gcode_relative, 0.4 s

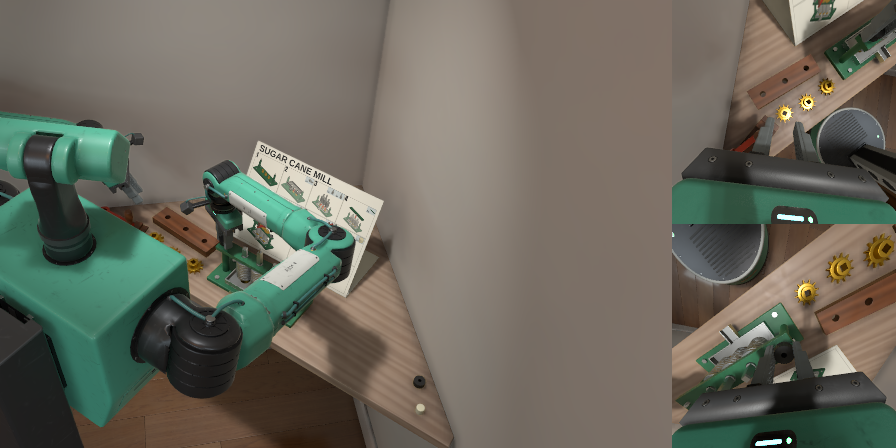R 555 113 128, 0 0 -100, 38 92 0, 26. L 515 368 171, 29 -30 -91, -71 -71 0, 29. Base. Camera -395 -699 1443, 63 33 -71, 54 -84 8

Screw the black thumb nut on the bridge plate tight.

T1 G91 G1 X0.7 Y-0.4 Z0.4 A0.0 B-0.1 C-47.1 S0.0
